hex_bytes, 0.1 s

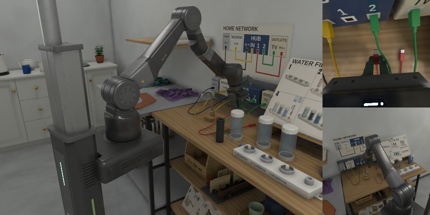R 410 477 1310, 26 96 13, 45 0 -89, 14. Base. Camera 1344, -1 33 94, 100 3 0

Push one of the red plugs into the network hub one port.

8627BD7B4800800800FFF800800800
